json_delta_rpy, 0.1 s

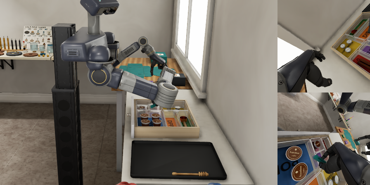R 360 153 882, 14 9 -99, -58 81 -1, 2, tips 16 34 124, 16 57 126, 7 45 63, -10 42 56, -22 41 51. L 397 421 982, 0 0 -100, -97 26 0, 70, tips 15 -4 124, 24 -89 126, 6 -89 125, -10 -40 66, -21 -39 60. Base. Camera 211 -1525 1531, 3 94 -33, 100 -2 2

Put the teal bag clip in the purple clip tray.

{"right": {"position": {"x": 1.9, "y": 13.0, "z": -4.1}, "rotation": {"roll": 0.1, "pitch": -0.2, "yaw": 0.4}, "grip": 0.01}, "left": {"position": {"x": -0.1, "y": 0.5, "z": -0.2}, "grip": 0.74}}
